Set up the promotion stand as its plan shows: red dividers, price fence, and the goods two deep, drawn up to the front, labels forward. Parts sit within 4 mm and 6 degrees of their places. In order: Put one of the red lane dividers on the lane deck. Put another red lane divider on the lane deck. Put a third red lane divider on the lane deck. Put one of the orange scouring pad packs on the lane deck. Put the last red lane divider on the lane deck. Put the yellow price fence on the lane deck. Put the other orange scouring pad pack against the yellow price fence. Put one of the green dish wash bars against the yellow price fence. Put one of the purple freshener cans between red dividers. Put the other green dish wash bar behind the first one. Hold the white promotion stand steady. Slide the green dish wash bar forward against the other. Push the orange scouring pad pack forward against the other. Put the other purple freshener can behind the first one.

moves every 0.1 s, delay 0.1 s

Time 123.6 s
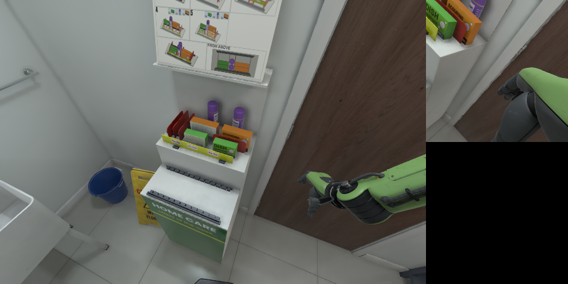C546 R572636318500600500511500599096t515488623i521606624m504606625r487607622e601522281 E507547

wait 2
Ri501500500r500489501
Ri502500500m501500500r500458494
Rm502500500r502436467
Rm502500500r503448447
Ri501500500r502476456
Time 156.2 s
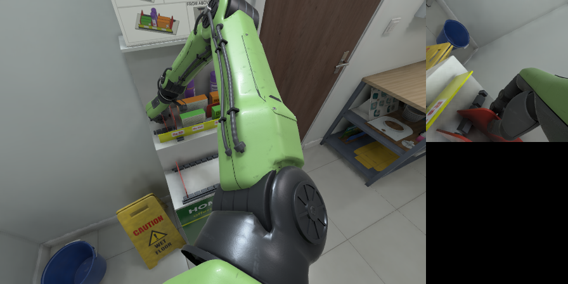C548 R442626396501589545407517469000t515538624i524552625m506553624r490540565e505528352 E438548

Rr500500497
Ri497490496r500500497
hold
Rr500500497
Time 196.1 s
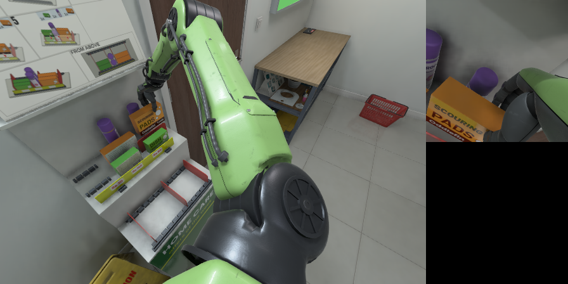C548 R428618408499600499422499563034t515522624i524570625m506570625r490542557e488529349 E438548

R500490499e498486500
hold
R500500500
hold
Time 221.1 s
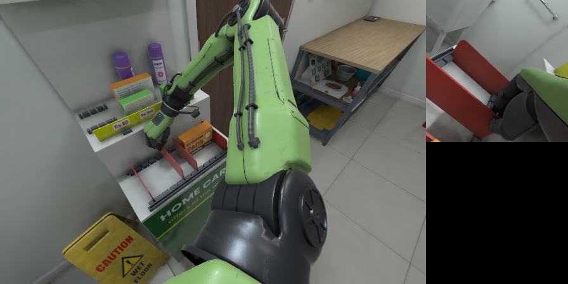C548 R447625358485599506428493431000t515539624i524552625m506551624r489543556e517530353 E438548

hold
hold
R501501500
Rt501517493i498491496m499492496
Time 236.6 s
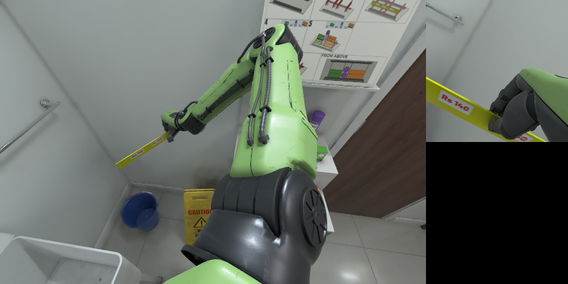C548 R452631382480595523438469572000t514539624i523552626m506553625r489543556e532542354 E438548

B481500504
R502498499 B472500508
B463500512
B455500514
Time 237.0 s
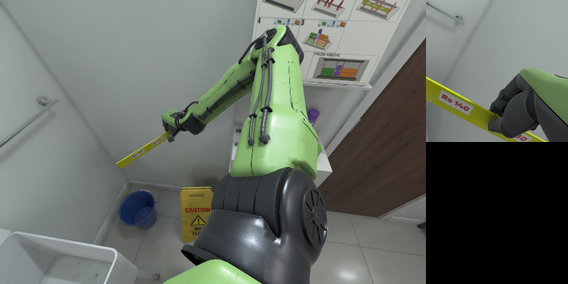C548 R452631383480595523438469572000t515540625i523552626m506553625r489543556e533543353 E438548

B448499515
B442499517
R501499499 B437499517
B434499517
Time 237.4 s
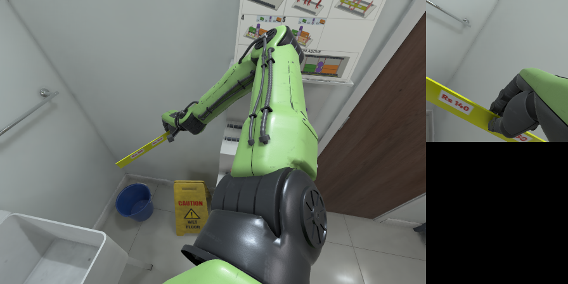C548 R452631383480595523438469572000t515540625i523552626m506553625r489543556e530543355 E438548

B432498518
B431498518
B431498516
B434499514
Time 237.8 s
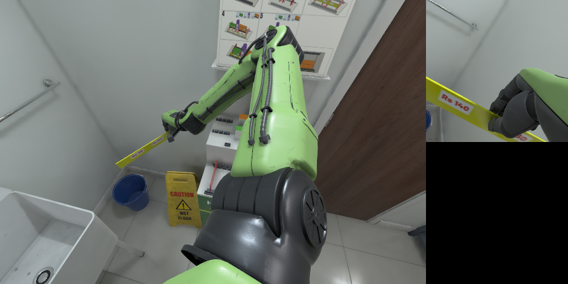C548 R452630383480595523438469572000t515540625i523552626m506553625r489543556e532543354 E438548

B437499513
B441499513
B447499513
B454499511
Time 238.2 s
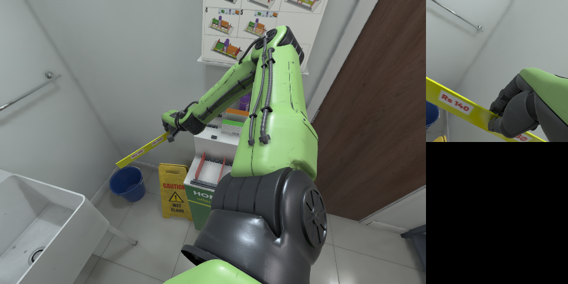C548 R452630383479595523438469572000t515540625i523552626m506553625r489543556e530543355 E438548

B461499508
B470499506
B479499503
B488500501
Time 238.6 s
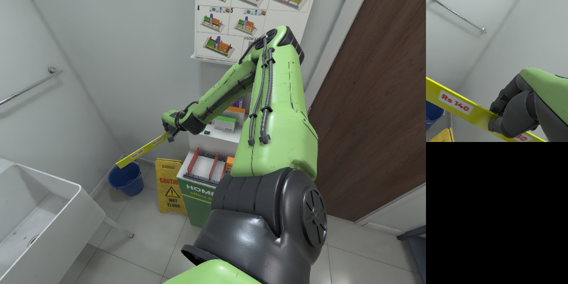C547 R452630383479595524438469572000t515540625i523552626m506553625r489543556e531543354 E438548

hold
hold
hold
hold
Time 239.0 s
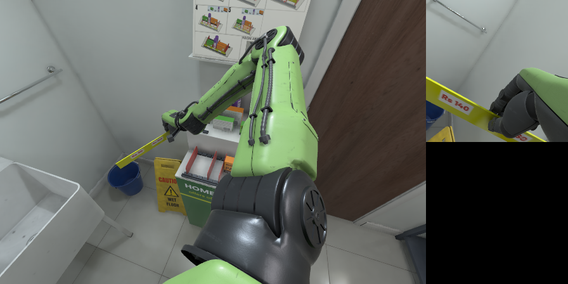C548 R452630383480595523438469572000t515540625i523552626m506553625r489543556e533543353 E438548

hold
R511506501499505501500
R521514503498511503500
R530521503497516504500
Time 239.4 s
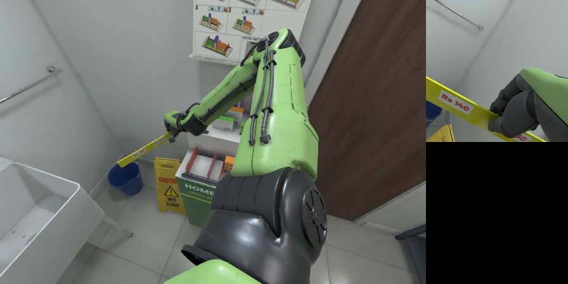C548 R457633383480595523444469577000t515540625i523552626m506553625r489543556e537547353 E438548

R537525503496519504500
R541528499496520503500
R542529495495521502500
R542530491495521501500
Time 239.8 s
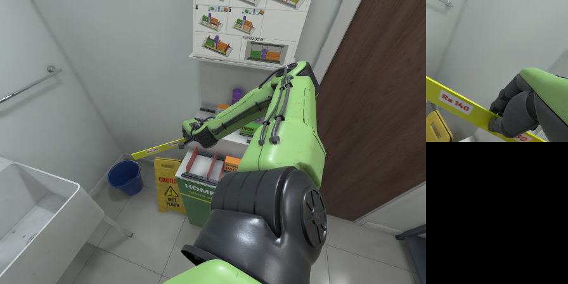C548 R471644383481595523468472590000t515540625i523552626m506553625r489543556e546559349 E438548

R542530487495521501500
R542530483495520500500
R541529480495520500500t504518493i499492497
R540529477495519499500
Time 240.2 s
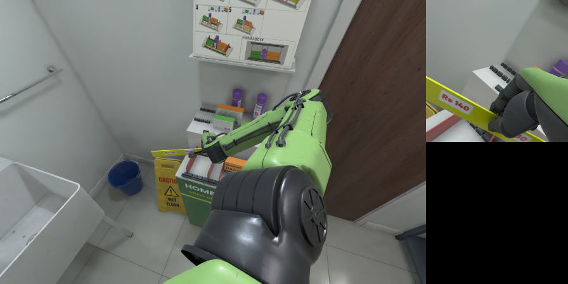C548 R492658376487597520501480598000t515540625i523552626m506553625r489543556e560576339 E438548

R538528474494519499500
R535525473495518499500
R530522473495516498500
R524517477496512498500
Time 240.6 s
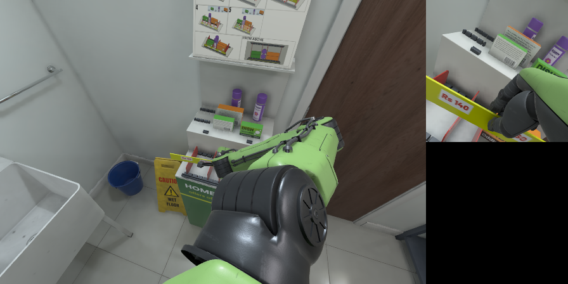C548 R507669365494599515527487595000t515540625i525552626m506553625r489543556e567588328 E438548

R517512483497508499500
R509506490498505499500
hold
hold
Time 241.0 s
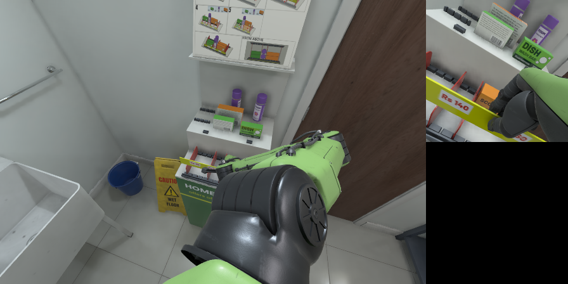C548 R512672360496599513535489593000t515540625i525552626m506553625r489543556e569591324 E438548

R499500500
hold
R500504500e500504500
R500512500e500511500
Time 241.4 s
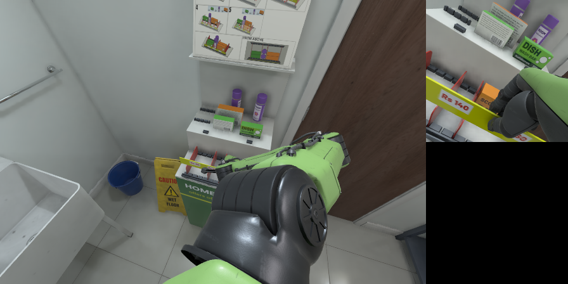C548 R512673361496599512535490593000t515540625i525552626m506553625r489543556e569591323 E438548

R500519500e500519499
R499525499e500525497
R499526499e500526497
R500525499e500524498
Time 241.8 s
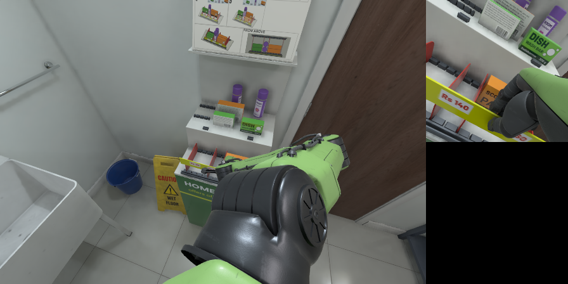C548 R512674360497599512535490593000t515540625i525552626m506553625r489543556e569591322 E438548

R500522499e500521500
R500522499e500521500
R500522500e500521501
R500518500e500518503
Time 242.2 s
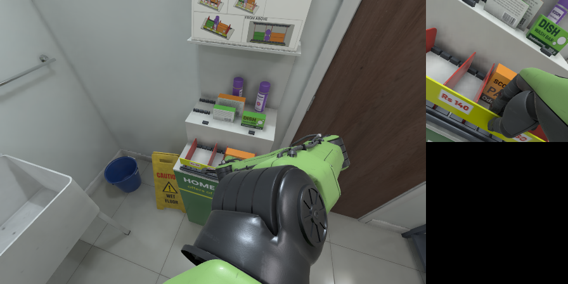C548 R512674361497599512535490593000t515540625i525552626m506553625r489543556e569593322 E438548

R500510499e500510504
hold
hold
hold
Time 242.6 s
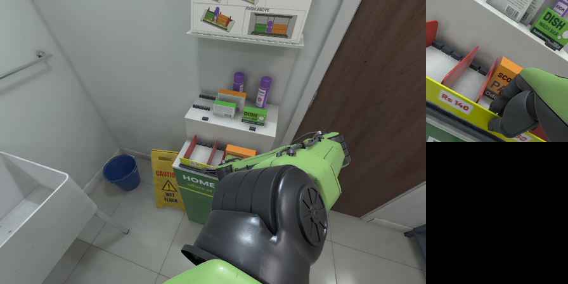C548 R512673360497599512535490593000t515540625i525552626m506553625r489543556e569591323 E438548

hold
R498500501500499500500
R497499501
hold
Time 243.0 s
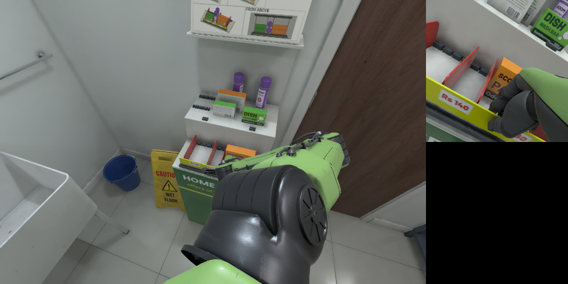C548 R511673361497599512534490594000t515540625i525552626m506553625r489543556e569591323 E438548

hold
hold
R500502500e500502501
R500508500e500508501
R500515500e500515501
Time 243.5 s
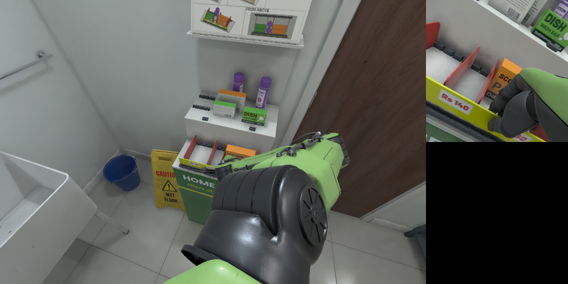C548 R511673361496599512534490594000t515540625i525552626m506553625r489543556e569592323 E438548

R500516500e500517501
R500512500e500512501
Re500505501
Ri497490496
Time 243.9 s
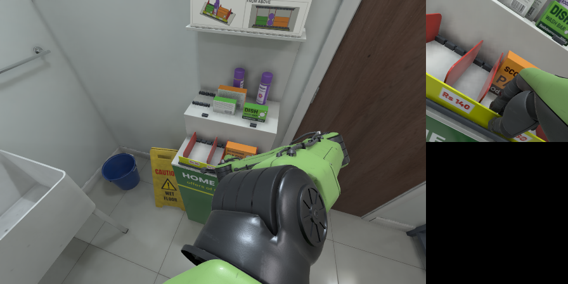C547 R511672361496599513534489593000t515541624i525553626m506554625r489543556e569591324 E438548

hold
hold
hold
Rt502510496i498494498m499495498
